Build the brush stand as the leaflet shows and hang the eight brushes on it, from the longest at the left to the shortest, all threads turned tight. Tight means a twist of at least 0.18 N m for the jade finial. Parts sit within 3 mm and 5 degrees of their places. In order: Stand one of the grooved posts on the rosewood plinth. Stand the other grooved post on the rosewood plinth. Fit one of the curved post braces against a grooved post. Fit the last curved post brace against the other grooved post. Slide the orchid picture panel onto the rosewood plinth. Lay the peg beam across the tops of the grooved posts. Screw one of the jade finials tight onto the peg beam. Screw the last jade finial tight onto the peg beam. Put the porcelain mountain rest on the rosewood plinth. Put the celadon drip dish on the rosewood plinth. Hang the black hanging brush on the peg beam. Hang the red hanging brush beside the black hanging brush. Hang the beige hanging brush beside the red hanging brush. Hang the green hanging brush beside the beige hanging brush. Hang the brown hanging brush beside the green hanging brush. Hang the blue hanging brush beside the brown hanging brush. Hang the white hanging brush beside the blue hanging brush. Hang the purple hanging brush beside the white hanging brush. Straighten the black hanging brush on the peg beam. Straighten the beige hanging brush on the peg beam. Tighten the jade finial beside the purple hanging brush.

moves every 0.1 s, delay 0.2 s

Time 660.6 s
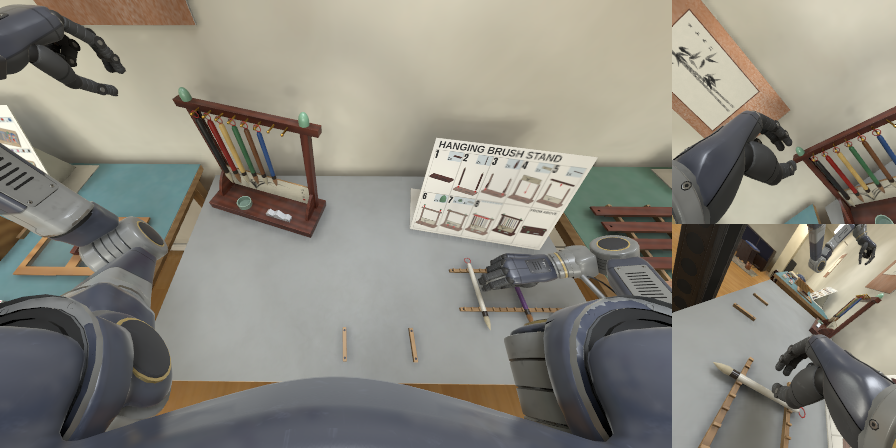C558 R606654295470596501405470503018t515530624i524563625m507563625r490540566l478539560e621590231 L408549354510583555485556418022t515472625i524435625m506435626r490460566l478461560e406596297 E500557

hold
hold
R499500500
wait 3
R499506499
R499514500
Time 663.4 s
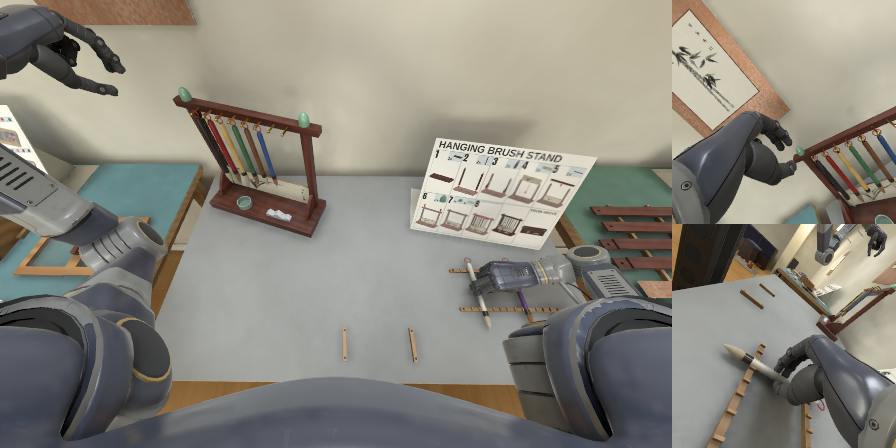C558 R606666296471596500404471502008t515534625i524558626m506558626r490541560l479540555e620595235 L408549354510583555485556418022t515472625i524435625m506435626r490460566l478461560e406596297 E500557

R499472499
R500472499e505487494
R500476499e505487496
R499486500
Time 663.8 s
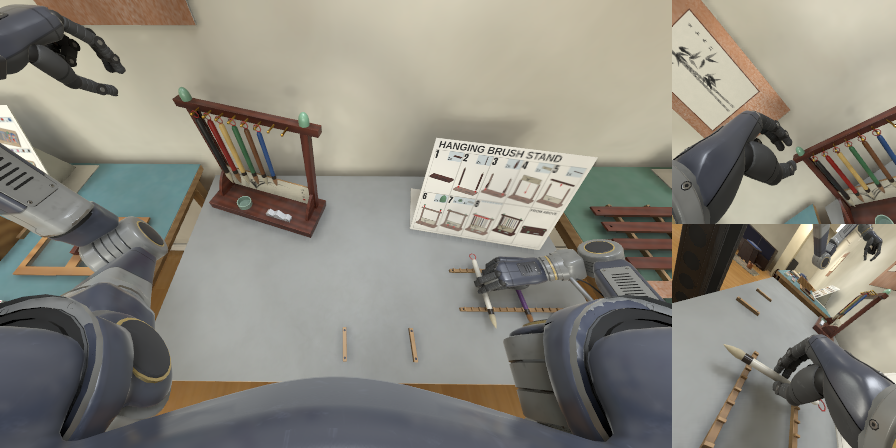C558 R606656296471596500404471502008t515534625i524557626m506557626r490541560l479540554e621591232 L408549354510583555485556418022t515472625i524435625m506435626r490460566l478461560e406596297 E500557

hold
hold
hold
R488496503501501500500
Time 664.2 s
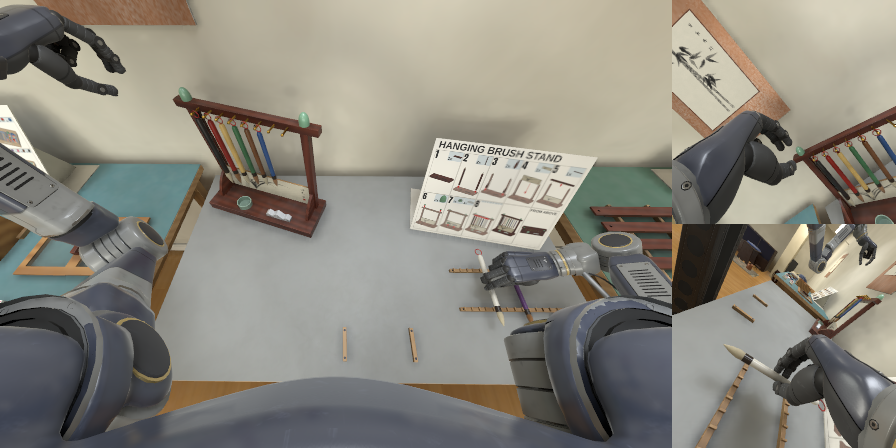C558 R606652296471596500404471502008t515534625i524557626m506557626r490541560l479540554e622589231 L408549354510583555485556418022t515472625i524435625m506435626r490460566l478461560e406596297 E500557

R475492507503501500500
R465488510504501499500e497503492
R458487512505501499500e498502494
R454486513505501499500e498504497
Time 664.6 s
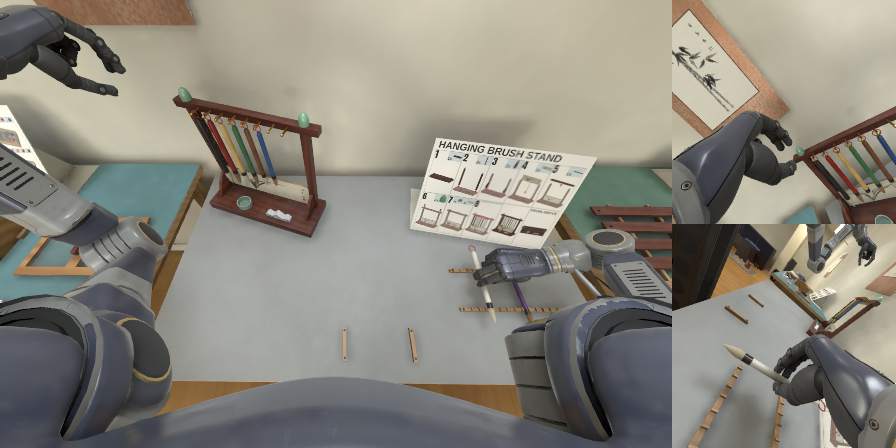C558 R596649299472596504404472502008t515534625i524557626m506557626r490541560l479540554e621590229 L408549354510583555485556418022t515472625i524435625m506435626r490460566l478461560e406596297 E500557

R452485514505501499500e498506501
R452485515506501500500e498506505
R452485515506501500500e499506508
R452486514507501499500e499506510
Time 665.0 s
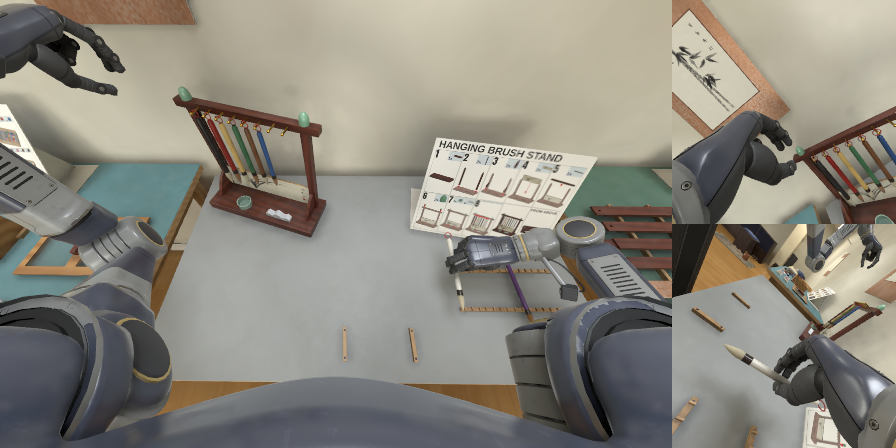C558 R576642306473596512404473501008t515534625i524557626m506557626r490541560l479540554e620592229 L408549354510583555485555418022t515472625i524435625m506435626r490460566l478461560e406596297 E500557

R452485514508501499500e499506512
R452485513511502499500e498507512
R452486512513503498500e498508512
R452486511515503497500e498507514
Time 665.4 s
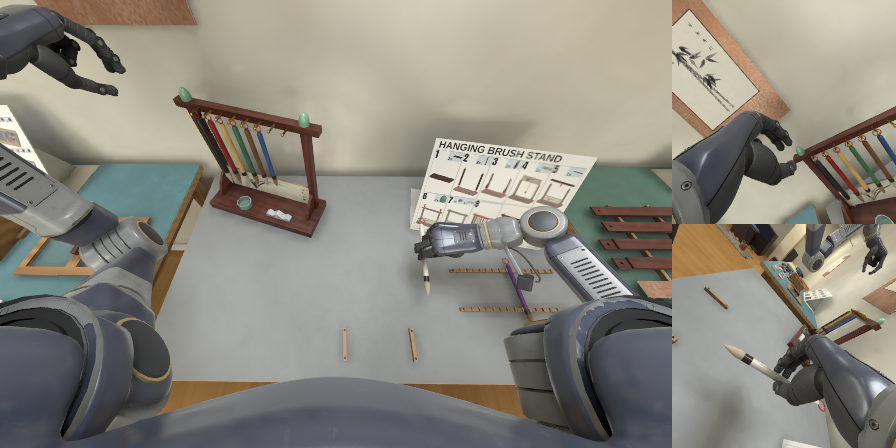C558 R558637313476595521403475500008t515534625i524557626m506557626r490541560l479540554e620593233 L408550354510583555485556418022t515472625i524435625m506435626r490460566l478461560e406596297 E500557

R452486512517503497500e498507518
R453486512518503497500
R452487511519503497500
R452487511519503497500
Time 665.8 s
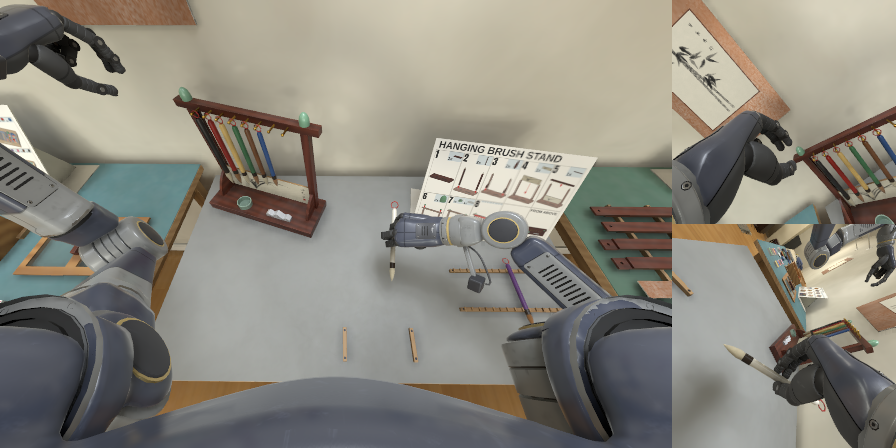C558 R537631320482588543402480499008t515534625i524557626m506557626r490541560l479540554e620596240 L408549354510583555485556418022t515472625i524435625m506435626r490460566l478461560e407596297 E500557

R452486511518503497500e471538530
R454487512518503497500e458547526
R456488513519504497500
R457489513519504496500
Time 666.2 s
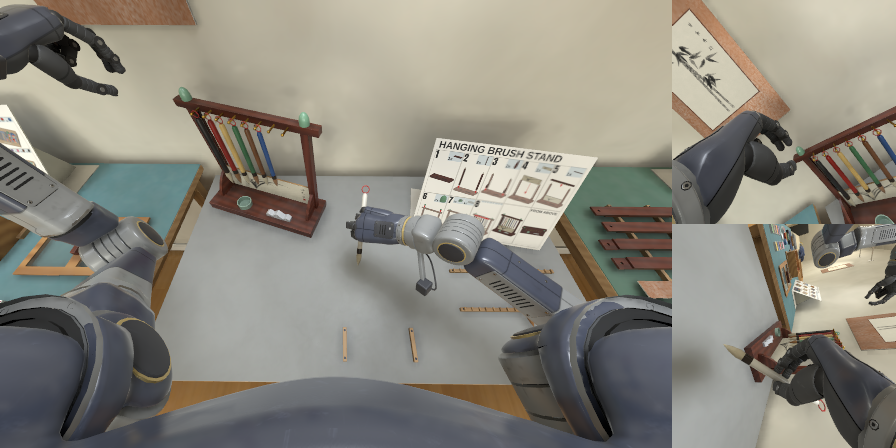C558 R516624326488575565401485499008t515534625i524557626m506557626r490541560l479540554e613606253 L408550354510583555485556418022t515472625i524435625m506435626r490460566l478461560e407596297 E500557

R458490513518504496500
R459491513518503496500
R459491513518503496500
R460492513518504496500
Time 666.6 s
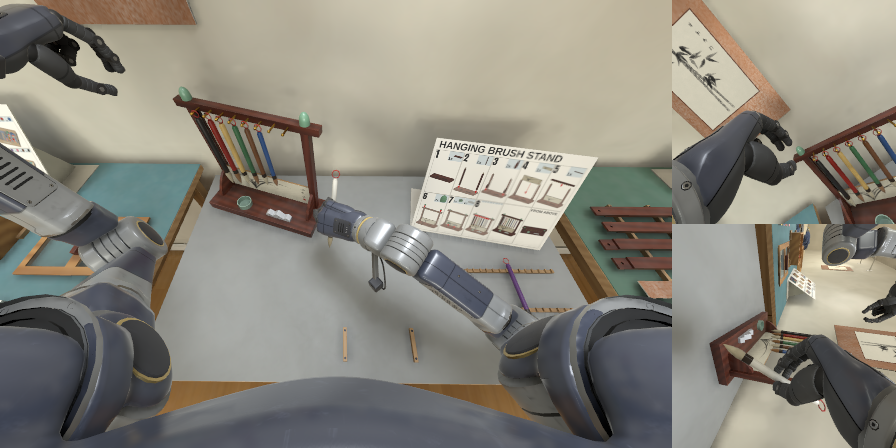C558 R498618333495555584400490501008t515534625i524557626m506557626r490541560l479540554e591624261 L408549354510583555485556418022t515472625i524435625m506435626r490460566l478461560e407596297 E500557

R460494514518504496500
R461495517518503496500
R461495521517502496500
R463496527516502497500
